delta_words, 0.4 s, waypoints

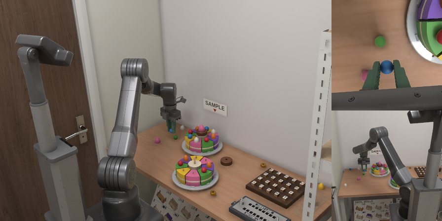R -30 927 1789, 0 100 0, 66 0 -75, 24. Base. Camera 999, -3 41 91, 100 7 0

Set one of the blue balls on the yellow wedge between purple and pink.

R right 52 up 35 near 133 tipaway 0 close 24 B500500500
